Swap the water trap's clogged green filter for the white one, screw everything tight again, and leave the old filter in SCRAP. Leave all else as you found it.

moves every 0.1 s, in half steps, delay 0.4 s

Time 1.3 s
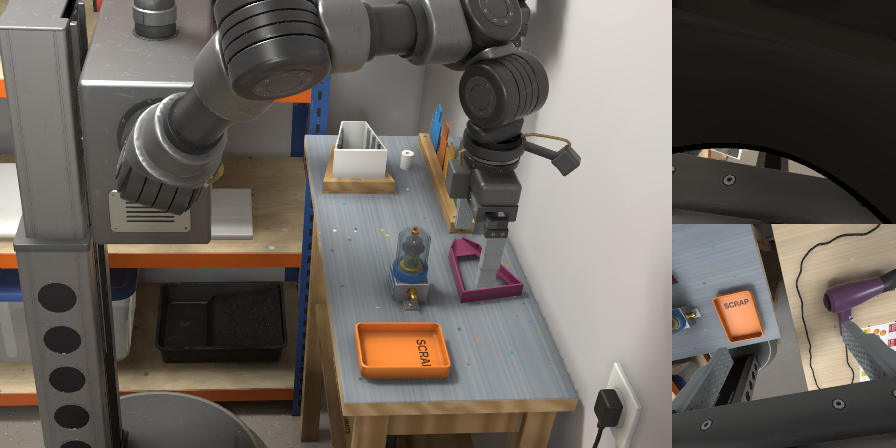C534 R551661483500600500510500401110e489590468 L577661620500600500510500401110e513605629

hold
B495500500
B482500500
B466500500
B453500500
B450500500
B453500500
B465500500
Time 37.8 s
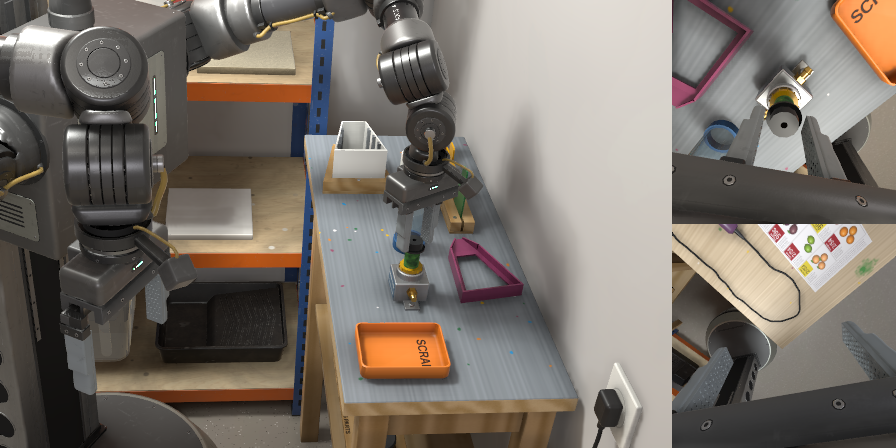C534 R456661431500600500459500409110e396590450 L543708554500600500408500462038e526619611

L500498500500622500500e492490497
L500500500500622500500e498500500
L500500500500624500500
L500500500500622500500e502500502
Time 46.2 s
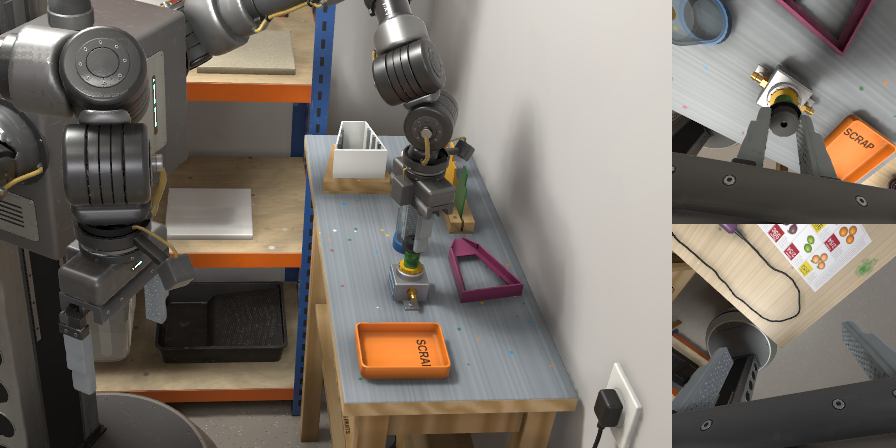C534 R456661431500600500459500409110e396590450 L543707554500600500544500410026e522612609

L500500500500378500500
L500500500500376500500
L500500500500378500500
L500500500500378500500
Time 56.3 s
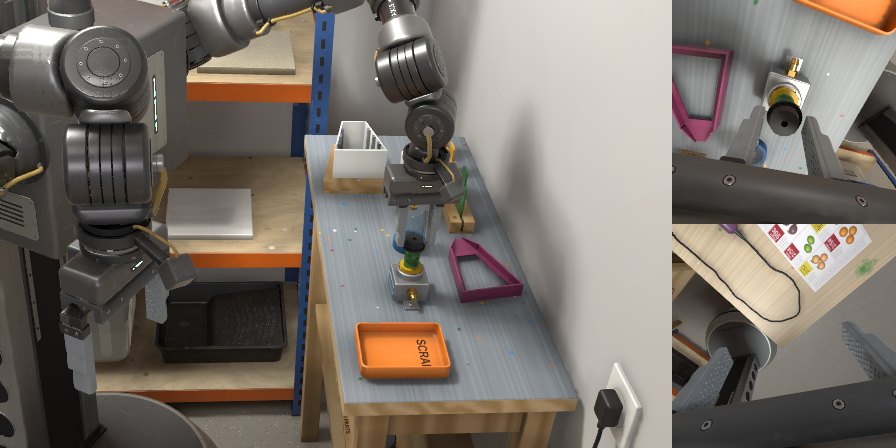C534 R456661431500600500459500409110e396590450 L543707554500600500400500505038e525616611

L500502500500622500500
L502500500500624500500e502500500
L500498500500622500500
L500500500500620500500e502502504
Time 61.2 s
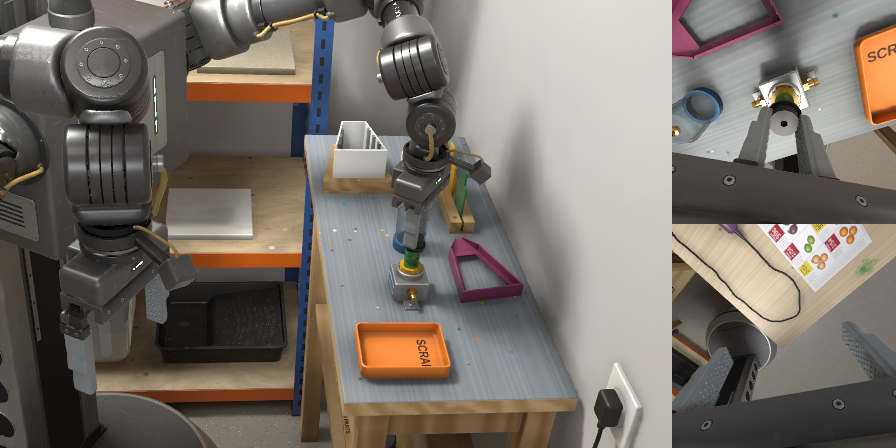C534 R456661431500600500459500409110e396590450 L543706554500600500452500412025e527622612

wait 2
L500490500
L496480502500502500500
L484474514500516500500e492474519
L469482531500532500500e494472538
L446512553500540502500
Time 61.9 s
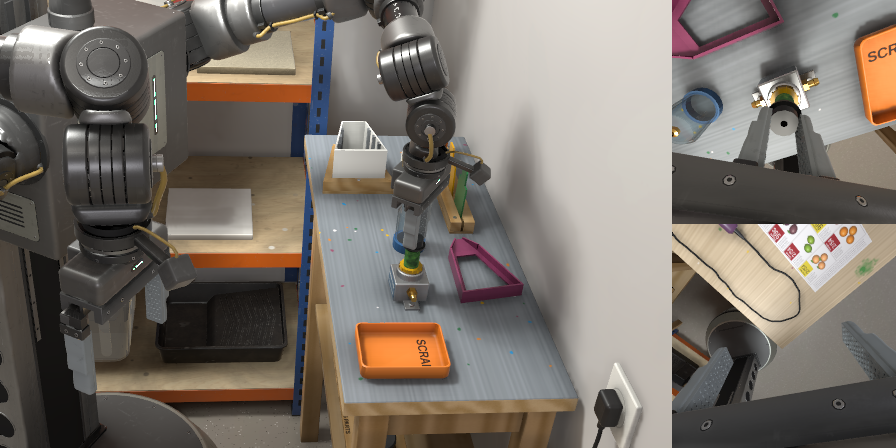C534 R456661431500600500459500409110e396590450 L543706554500600500452500413025e527622612

L431548567500542502500
L433580565500542502500
L444594552500542500500
L464588532500542500500e519546510
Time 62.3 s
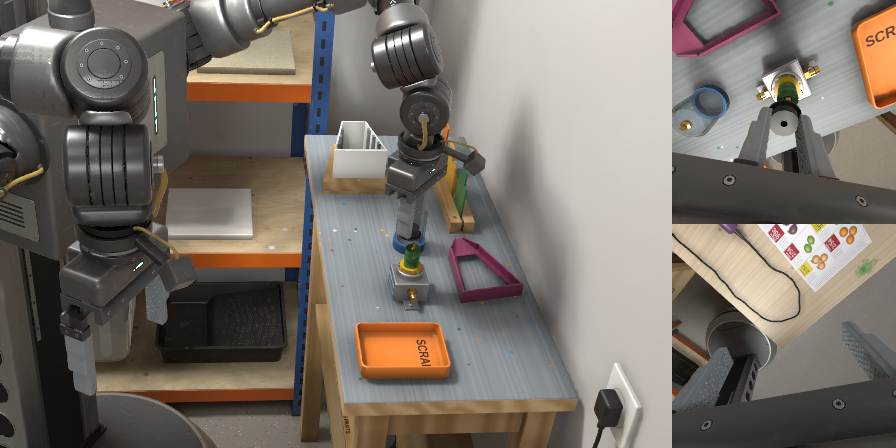C534 R456661431500600500459500409110e396590450 L539702558501600500439500421025e527618619

L480572516500538500500e514538499
L491550505500524500500e511530495
L498534502500510500500e507522493
L502516502
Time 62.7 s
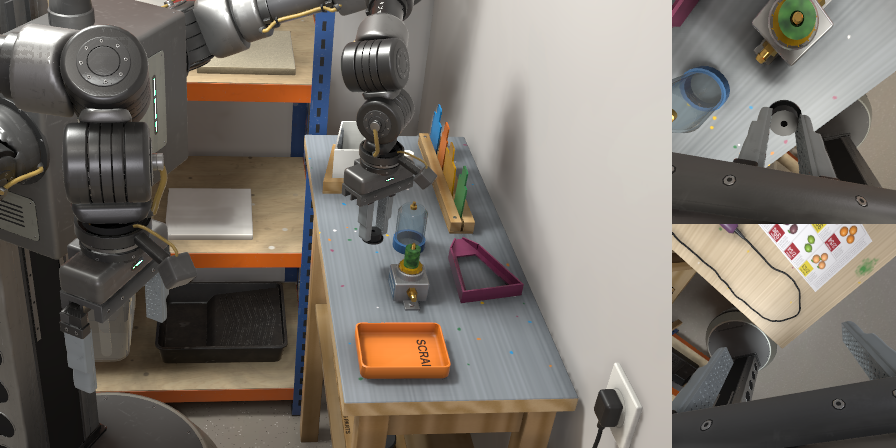C534 R456661431500600500459500409110e396590450 L526719571500600500418500443025e532627627

hold
L500500500
hold
L500500500500500500515
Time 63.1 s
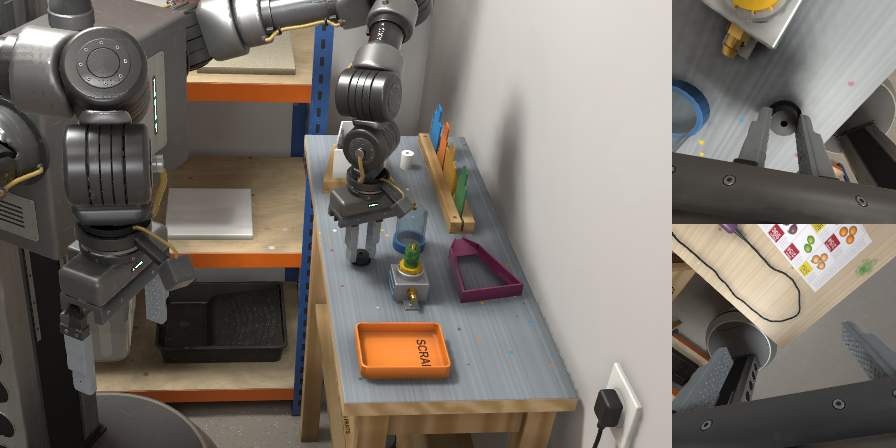C534 R456661431500600500459500409110e396590450 L524729572500600500410500456025e533632626

L500500500
hold
hold
L500498500
L500486500
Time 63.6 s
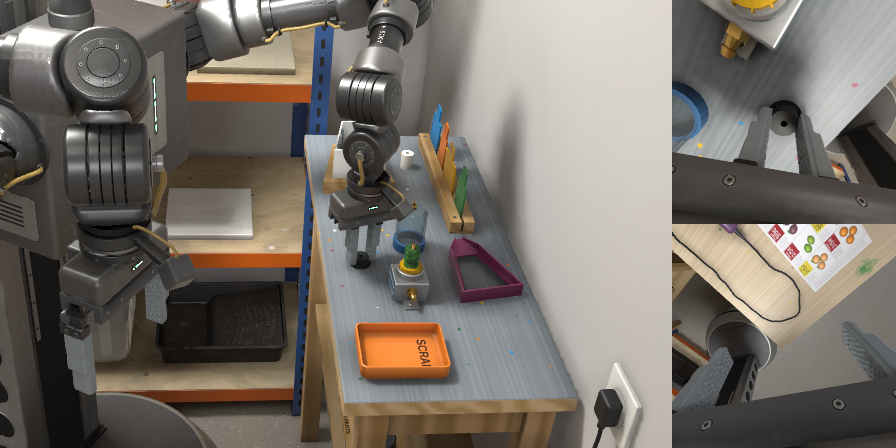C534 R456661431500600500459500409110e396590450 L524729572500600500410500456030e533632626

L502468496
L520436482
L540408462
L560402442
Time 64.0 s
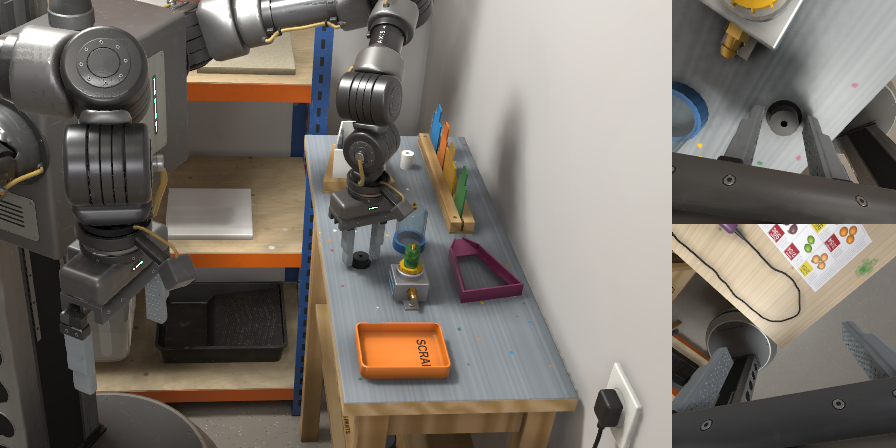C534 R456661431500600500459500409110e396590450 L524729572500600500410500456040e533631626

L574414429e470452439
L569450435
L554490449
L529534475
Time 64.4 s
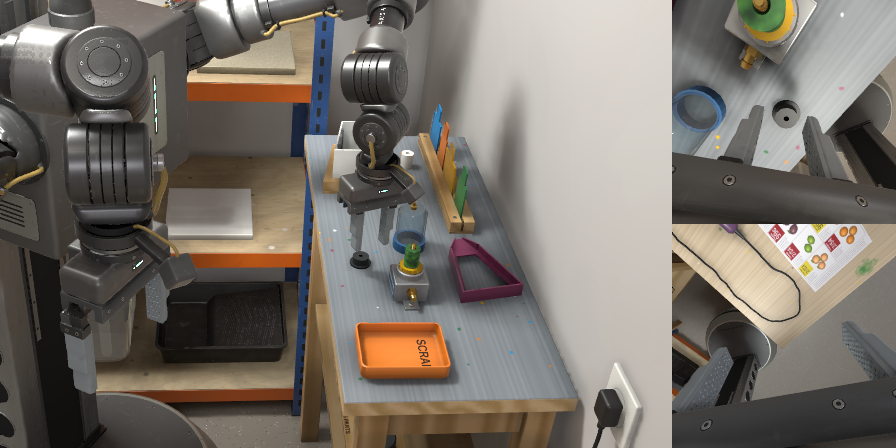C534 R456661431500600500459500409110e396590450 L530714567500600500410500456040e529622623

L511554493500500500478
L502544502
hold
hold
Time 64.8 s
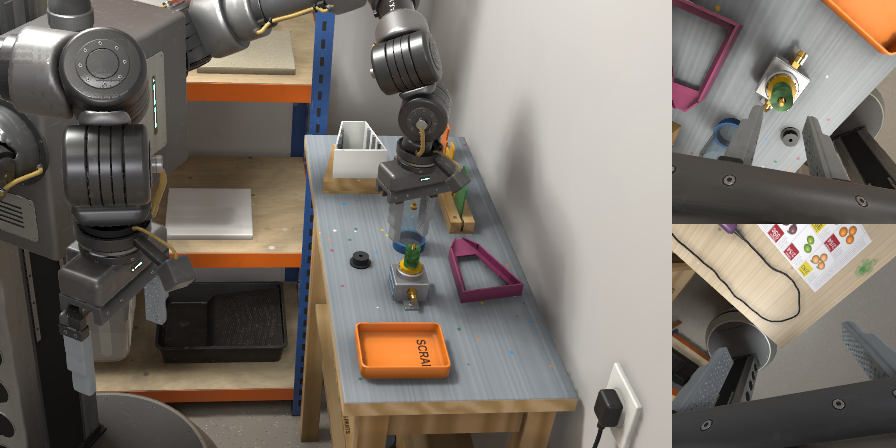C534 R456661431500600500459500409110e396590450 L543706554500600500410500456040e527621612

hold
hold
L500500500500500500496
hold
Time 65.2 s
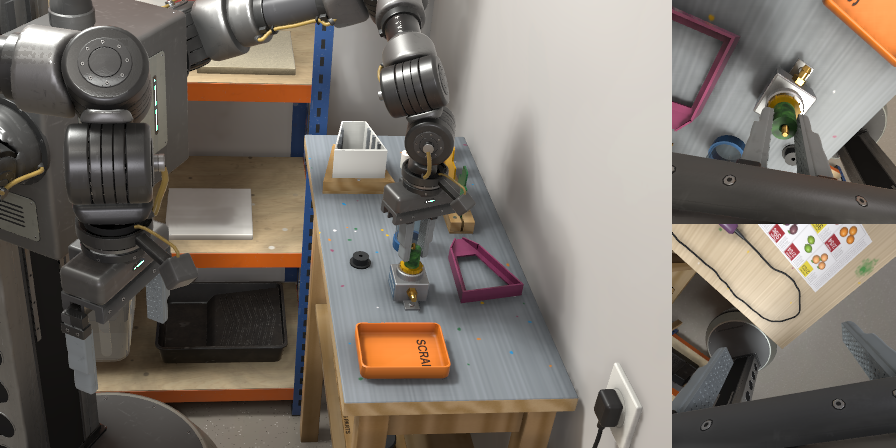C534 R456661431500600500459500409110e396590450 L543713554500600500410500456022e528624611

hold
hold
hold
L500482500
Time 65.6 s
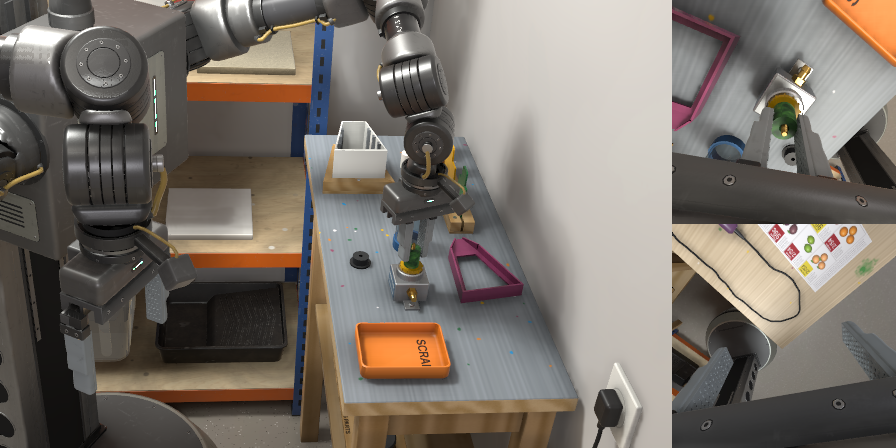C534 R456661431500600500459500409110e396590450 L543713554500600500410500456022e528624611

L500462500
L500442500
L498436498e480456502
L496446479
L493466455
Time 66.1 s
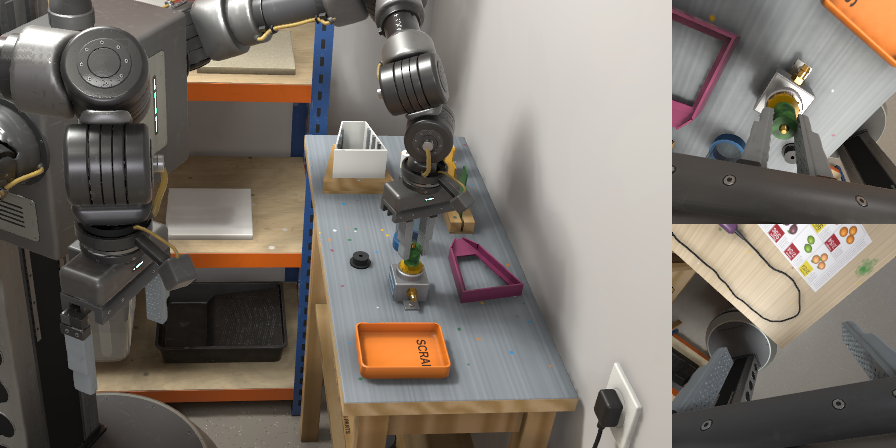C534 R456661431500600500459500409110e396590450 L543710554500600500410500456022e527622612

L488494422
L487516396
L484536386
L483548390
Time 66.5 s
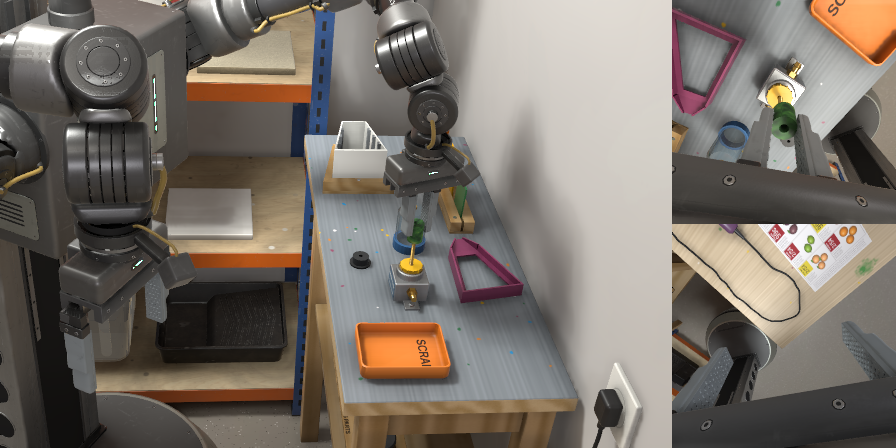C534 R456661431500600500459500409110e396590450 L542699550500600500410500456022e523616607

L484560404
L490562425
L493556451
L497544476
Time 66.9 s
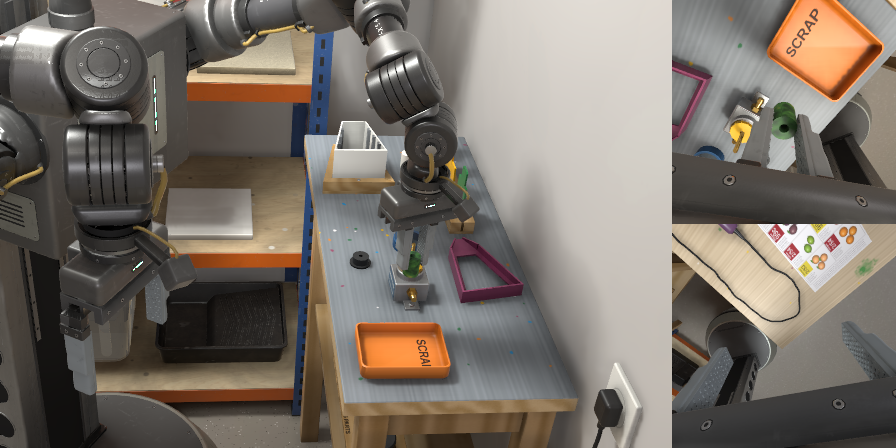C534 R456661431500600500459500409110e395590450 L539705527499600501410500456022e516623584

L501526492
hold
hold
hold
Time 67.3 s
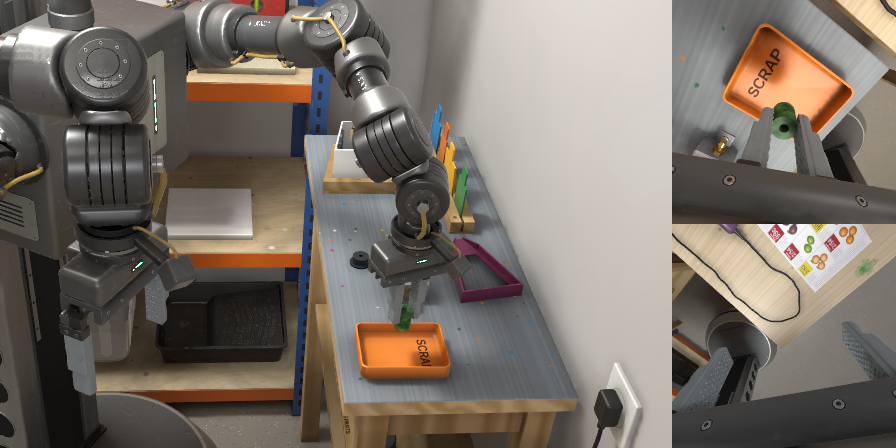C534 R456661431500600500459500409110e396590450 L538716516500600500410500456022e511634572

L500518500e502504502
L500536500
L500538502
L502526502
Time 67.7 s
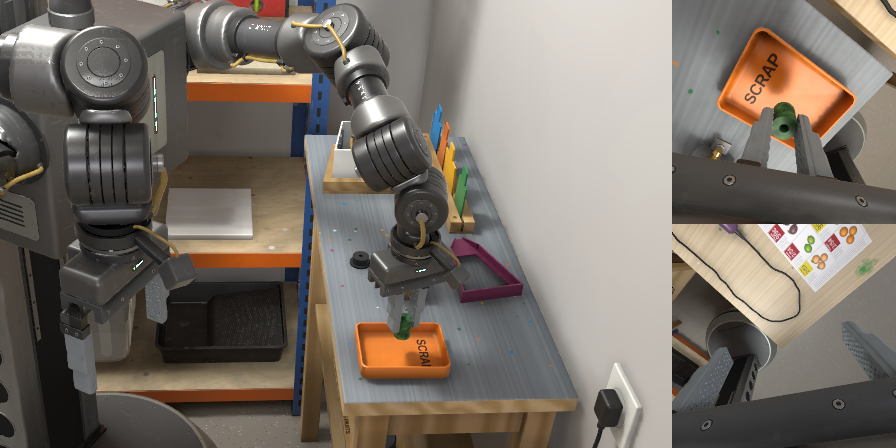C534 R456661431500600500459500409110e396590450 L538717516500600500410500456022e511635572

L500516500
L498512500
hold
hold
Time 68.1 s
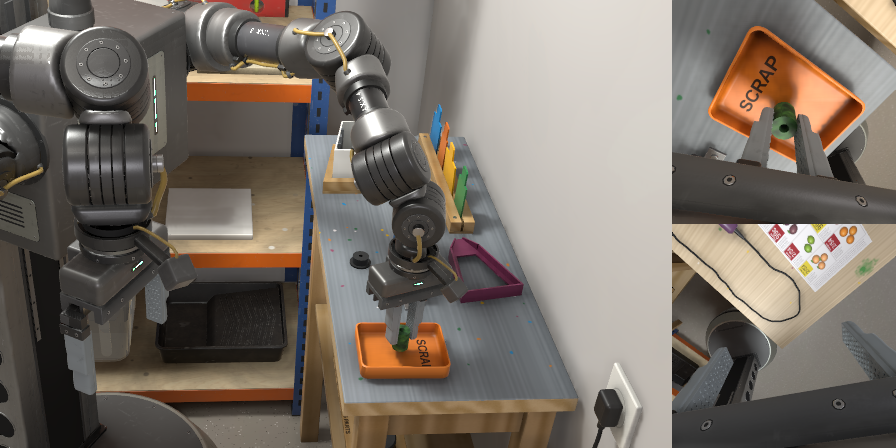C534 R456661431500600500459500409110e396590450 L538724516500600500410500456022e512638571

hold
L502500500500500500518
hold
hold
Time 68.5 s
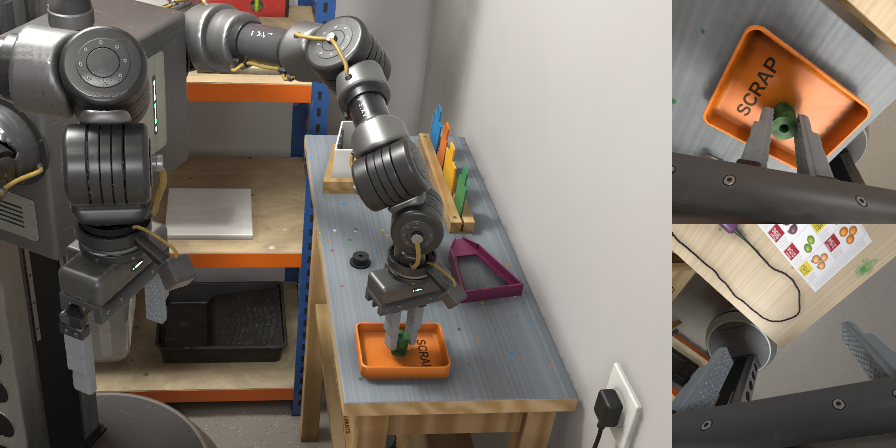C534 R456661431500600500459500409110e396590450 L538726516500600500410500456022e513639571

hold
L500488500
L500468500
L511438507498492498506
L530408517496476498500
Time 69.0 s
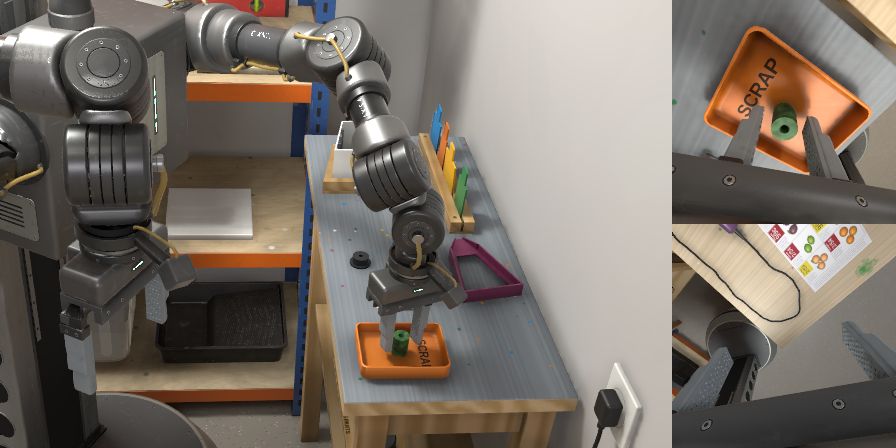C534 R456661431500600500459500409110e396590450 L538726516500600500410500456040e513639571

L555394530496466498500
L574398538496462498500
L572422538496462498500e495468514
L559454528496462498500e499478514
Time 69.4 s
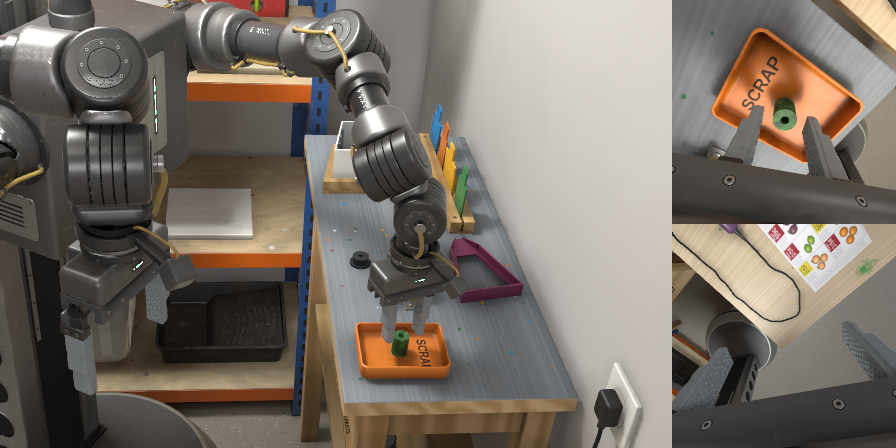C534 R456661431500600500459500409110e396590450 L540717516501600499412500452042e512632574

L538482518496472498500
L517494508498486498500
hold
hold
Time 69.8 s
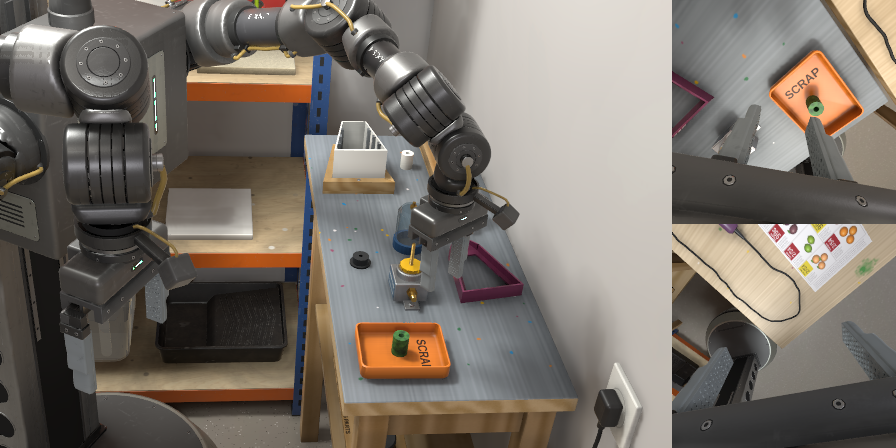C534 R456661431500600500459500409110e396590450 L553698524503600496428500430046e511625576

hold
B500500506
B500500516
B500500529
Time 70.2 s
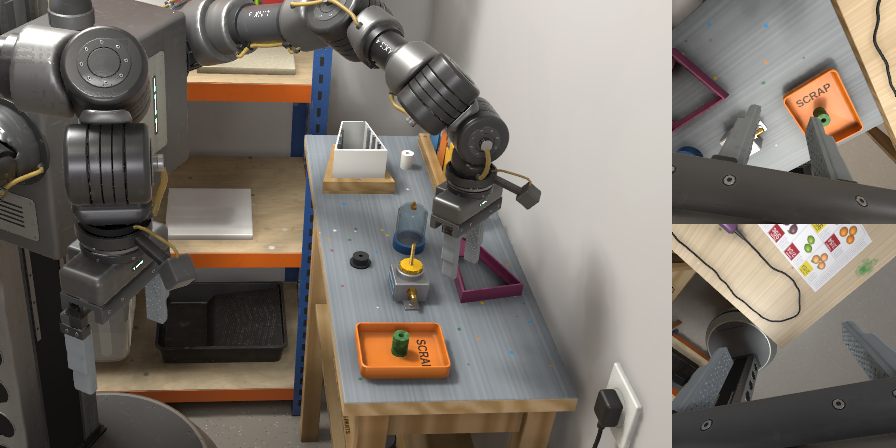C534 R456661431500600500459500409110e396590450 L557697525504600496435500424046e512625577

R504498504 L504502504 B500500540
R506498505 L503502506 B500500551
B500500559
B500500567
